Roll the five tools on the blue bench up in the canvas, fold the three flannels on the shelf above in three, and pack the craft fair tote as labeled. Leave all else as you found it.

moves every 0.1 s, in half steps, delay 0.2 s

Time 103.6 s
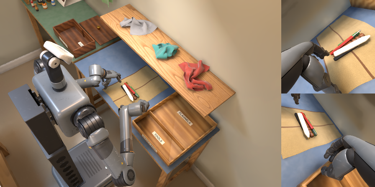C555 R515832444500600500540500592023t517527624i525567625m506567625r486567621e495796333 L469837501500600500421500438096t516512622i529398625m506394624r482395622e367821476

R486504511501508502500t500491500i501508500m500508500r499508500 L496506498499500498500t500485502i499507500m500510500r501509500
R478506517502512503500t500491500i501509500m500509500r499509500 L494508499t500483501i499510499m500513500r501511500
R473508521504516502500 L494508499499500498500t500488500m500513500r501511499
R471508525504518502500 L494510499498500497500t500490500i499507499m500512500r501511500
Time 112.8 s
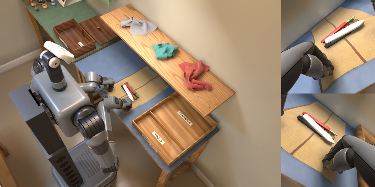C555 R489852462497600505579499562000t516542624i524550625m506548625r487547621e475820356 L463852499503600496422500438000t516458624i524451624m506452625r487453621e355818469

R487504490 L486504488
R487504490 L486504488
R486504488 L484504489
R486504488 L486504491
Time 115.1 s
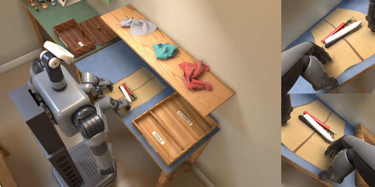C555 R484849458496600502579502562055t517511624i527582626m506583626r484583621e472820353 L457850494501600496421498438055t517489624i527419625m506416625r484417621e350815466

R500498500497500502500 L500498500495500504500i500499500
R500498500496500505500 L500498500498500504500
R500498500496500505500 L498498501498500504500
L497496500498502504500
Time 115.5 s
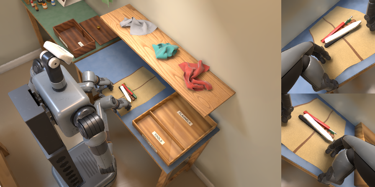C555 R484849458494600499578505562059t517509624i527585625m506585625r484585621e472820355 L457849494498600493422494438059t517491624i527416625m506415624r484415621e352816467

R500498500497500502500 L499498498498500504500
R500500500498500504500 L500502500497500502500
R500504500 L500506500
R500510500498500501500 L500508500498500501500
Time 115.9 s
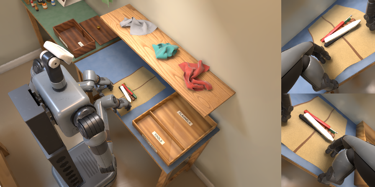C555 R483848457491600497578509562059t517508624i527585625m506585625r484585621e472821356 L456849494495600492422491439060t517492624i527415625m506415624r484415621e353817468

R500512500 L499510498
R500510500e508498497 L500512500
R499510498 L500510500
L500506500
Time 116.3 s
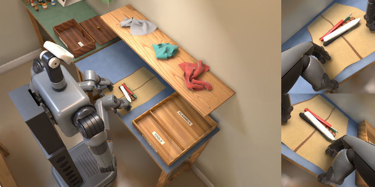C555 R484850457489599496578511562059t517509624i527585625m506585625r484585621e472821356 L456850494494599490422489439060t517492624i527415625m506415624r484415621e353817468

hold
R500502500 L500502500
hold
hold
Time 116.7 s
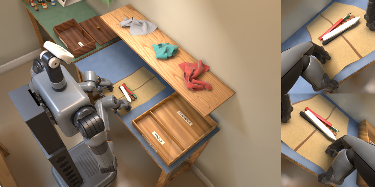C555 R483851457490599496578510562059t517508624i527585625m506585625r484585621e473821356 L456852494494599490422489439060t517492624i527415625m506415624r484415621e353817467

R499502498500500500500 L499502498
R496502495502500499500m500501500 L495502496502500499500m500500501
R494504495503500498500 L492502493503500498500
R491504492503500498500 L491504492503500498500
R488504491502500496500 L490504493502500496500
R488504491502500496500m500497500 L488506491502500496500m500504500
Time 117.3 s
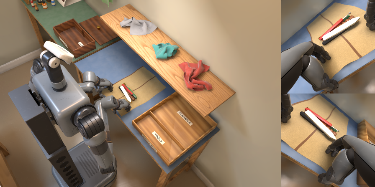C555 R483851457491600498578508562061t516508624i527585625m506587624r484585621e472820354 L456852493496600492422492439061t517492624i527415625m506413625r484415621e351816466

R488504491503500498500 L488506491502500496500
R488506491505500496500m500496500 L487506490504500495500
R488506491505500494500m500495500 L487506490504500495500m500506499
R488506491505500494500 L487506490505498494500
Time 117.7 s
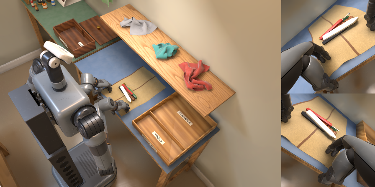C555 R481851455494600500578505562061t516508624i527585625m506588624r484585621e471820352 L454852492499600494421496438061t517492624i527415625m506412625r484415621e348814464

R488506491505502494500m500494500 L488506491505498494500m500506499
R488506491507502492500 L490506493507500492500
R490508493507500492500 L490506493507500492500
R490508493507500492500m500496500 L490506490506500491500m500502500
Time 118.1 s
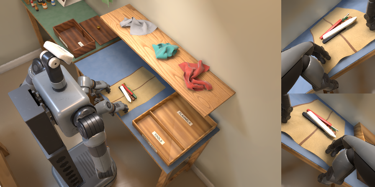C555 R479852454499600504579498562060t516508624i527585625m506586624r484585621e470818348 L452853490504600498422502438059t517492624i527415625m506416624r484415621e343811460

R488508491506500491500 L490506490506500491500
R487508490506500491500 L488506491508498491500m500501501
R487508490507500492500 L488506491508498491500
R488508491507500492500 L490506490506500491500
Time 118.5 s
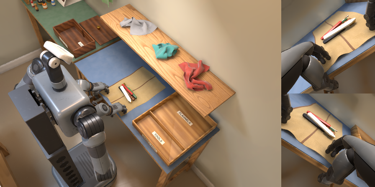C555 R478853453506599509578489561060t516508624i527585625m506586625r484585621e468817344 L450854489510599503422510438059t517492624i527415625m506416624r484415621e338807456

R488508491507500492500 L490506493506500491500
R488506491507500492500 L490506493506500491500
R488506491507500492500 L488506491507498492500m500503499
R488508491507502492500m500495500 L490506490507498492500m500503499
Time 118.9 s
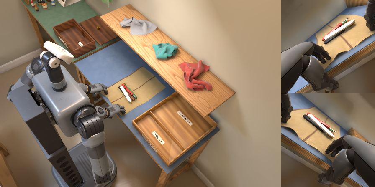C555 R476854451513598515577480560060t516508624i527585625m506586625r484585621e467815341 L448854487517598509423519439060t517492624i527415625m506414625r484415621e334802451

R488508491507502492500 L491506492507498492500
R488508491507500492500 L491504494506500491500
R488508491507500492500m500494499 L491504494507500490500e497480462
R488508491507500492500 L490506493507500490500e500478457
